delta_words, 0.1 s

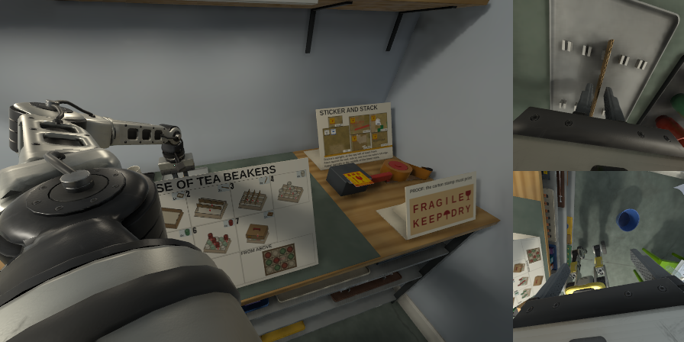R 365 125 -38, 0 100 0, 62 0 -79, 110. L -281 467 545, 0 100 0, -95 0 -31, 22. Base. Head 52 36. Camera 523, 0 59 80, 100 0 0

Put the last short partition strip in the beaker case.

R right 0 L left 3 down 17 away 8 tipaway 0 B500500500
